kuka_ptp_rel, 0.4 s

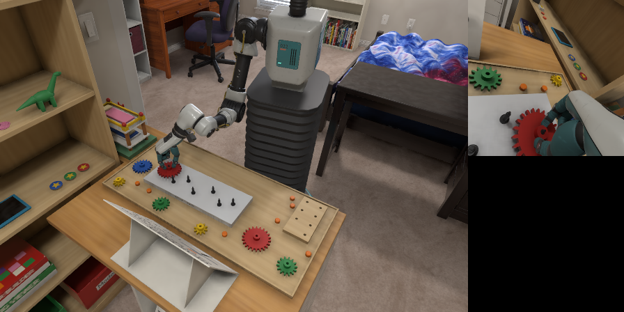R joints 16 4 101 -23 -88 49, 494 -330 57, 5 2 -100, 61 -79 1, 10, tips 16 29 124, 16 63 126, 7 46 62, -10 43 56, -22 42 51. Torso joints 330. Base. Camera 1252 231 886, -71 -27 -65, -37 93 1

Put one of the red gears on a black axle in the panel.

PTP_REL {A1 2.25, A2 1.33, A3 0.84, A4 1.36, A5 -2.88, A6 -1.11}
GRIP(23.1)
SET_thumb({thumb_x -0.7, thumb_y -8.5, thumb_z 0.2})
SET_index({index_x -0.5, index_y 10.8, index_z -0.7})
SET_middle({middle_x 0.0, middle_y -2.0, middle_z 5.2})
SET_ring({ring_x 0.2, ring_y -2.1, ring_z 4.1})
SET_little({little_x -0.6, little_y -0.2, little_z 2.3})
